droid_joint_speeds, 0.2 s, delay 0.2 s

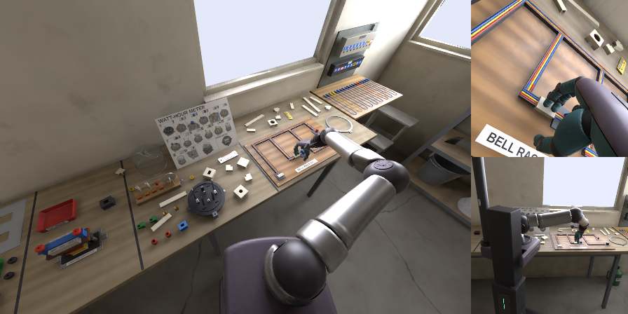R joints 57 81 55 59 -40 44 -46, 631 -282 899, -14 -7 -99, 89 43 -16, 44, tips 15 17 125, 24 76 125, 6 76 125, -10 40 66, -21 39 59. Torso joints 793. Base. Head -4 51. Camera 19 146 1674, 63 -4 -77, -7 -100 0

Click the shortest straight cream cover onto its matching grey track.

[-0.04, 0.13, -0.04, -0.09, -0.01, -0.05, -0.06, 0.54, 0.000, 0.000, 0.000, 0.000, 0.000, 0.000, 0.000, 0.000, 0.000, 0.000, 0.000, 0.000, 0.000, 0.000, 0.000, -0.001, 0.000, 0.000, 0.00, 0.00, 0.00]
